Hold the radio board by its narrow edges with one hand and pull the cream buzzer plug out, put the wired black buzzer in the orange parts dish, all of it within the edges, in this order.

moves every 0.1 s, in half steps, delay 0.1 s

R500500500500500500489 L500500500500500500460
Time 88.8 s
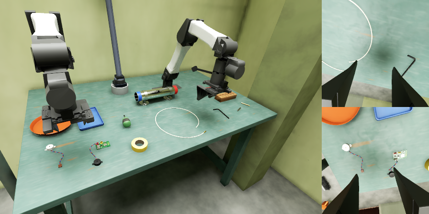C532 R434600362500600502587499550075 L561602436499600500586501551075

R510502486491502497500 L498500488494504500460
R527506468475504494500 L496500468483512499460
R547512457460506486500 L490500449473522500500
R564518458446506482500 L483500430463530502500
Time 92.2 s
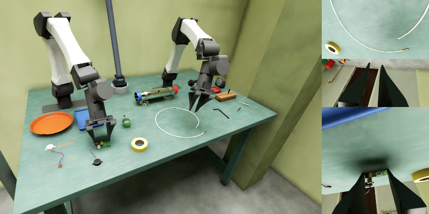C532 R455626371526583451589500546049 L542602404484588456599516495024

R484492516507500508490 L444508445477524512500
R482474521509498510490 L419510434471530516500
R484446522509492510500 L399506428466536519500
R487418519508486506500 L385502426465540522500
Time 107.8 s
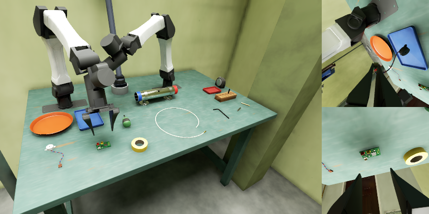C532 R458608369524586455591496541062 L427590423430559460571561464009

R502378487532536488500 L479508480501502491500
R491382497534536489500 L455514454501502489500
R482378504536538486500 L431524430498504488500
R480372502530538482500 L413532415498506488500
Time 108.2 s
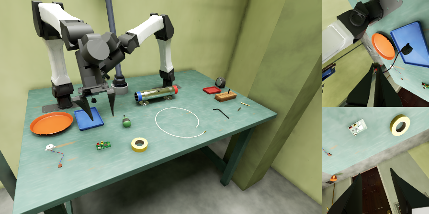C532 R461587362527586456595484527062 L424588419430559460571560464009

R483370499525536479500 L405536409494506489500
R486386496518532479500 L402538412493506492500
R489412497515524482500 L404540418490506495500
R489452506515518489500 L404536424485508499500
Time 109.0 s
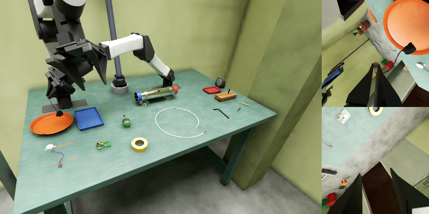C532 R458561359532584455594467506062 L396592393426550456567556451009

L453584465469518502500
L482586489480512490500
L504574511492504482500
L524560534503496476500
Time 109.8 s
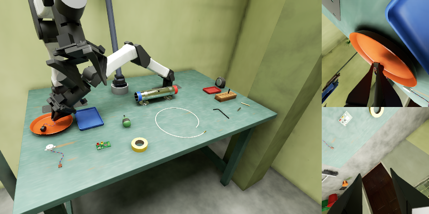C532 R458561359532584456594468506062 L396618395432560458572545448009

L527528525520488498500
L525546519521490499500
L520548515519492500500
L516538511
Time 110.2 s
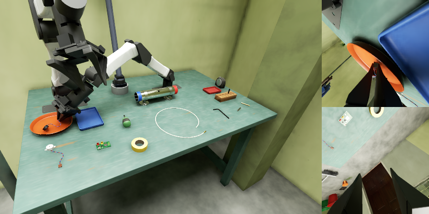C532 R458561359532584456594468506062 L399621398435564460575548454009

L514538512
hold
hold
hold
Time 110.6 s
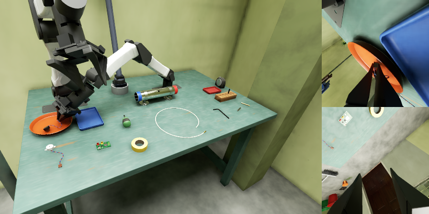C532 R458561359532584456594468506062 L399621397433563460574551456009

hold
hold
hold
hold
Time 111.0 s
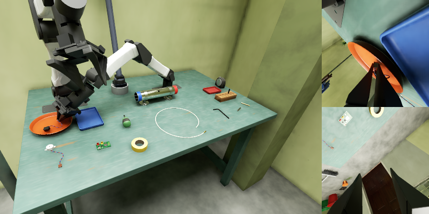C532 R458561359532584456594468506062 L399621397433563460574551456009

hold
hold
hold
hold
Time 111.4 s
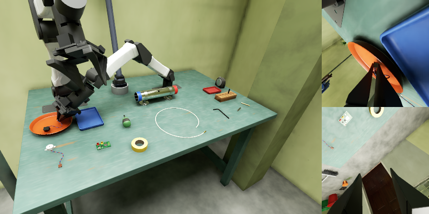C532 R458561359532584456594467506062 L399621397433563460574551456009

hold
hold
L516532511510498491517
L516524510508498491500
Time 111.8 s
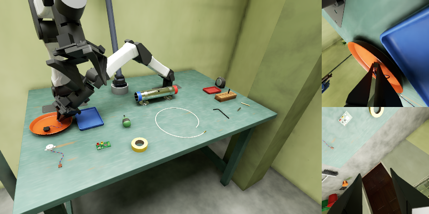C532 R458561359532584456594467506062 L399621397433563460574551456009

L515502508503498491500
L522484510499498485500
L525460513496498482500
L531438517493498479500
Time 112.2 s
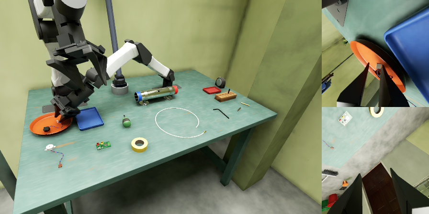C532 R458561359532584456594467506062 L398620397432562460573551455026

L535412522490498482500
L536386526487498487500
L542362537486496496500
L556356549488494502500
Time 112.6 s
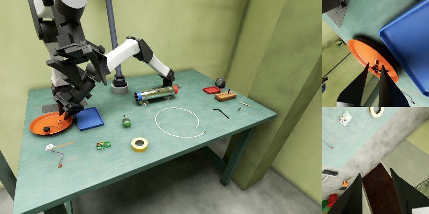C532 R458561359532584456594467506062 L403616400439567458578544456026

L574372564493492504500
L582398570497492503500
L574428564
L557450551
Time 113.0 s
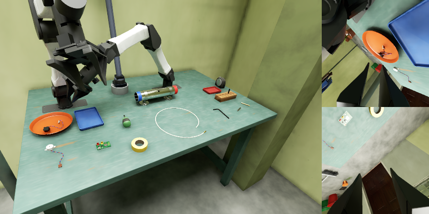C532 R458561359532584456594467505062 L413599409439566455579544456026

L535468531499494503500
L520478515
hold
hold
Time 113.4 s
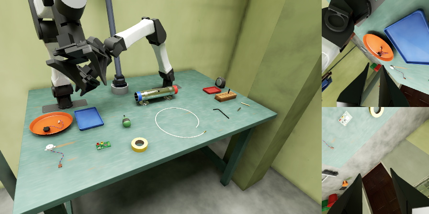C532 R458561359532584456594467505062 L418596414440566455580544458026

hold
hold
hold
hold
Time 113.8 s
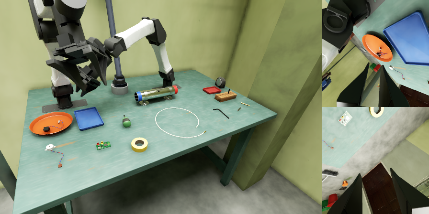C532 R458561359532584456594467505062 L418597414440567456580543458026

hold
hold
hold
hold
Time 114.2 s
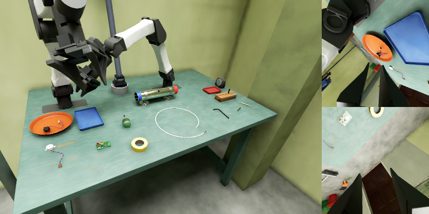C532 R458561359532584456594467505062 L418597414440567456580543458026

done
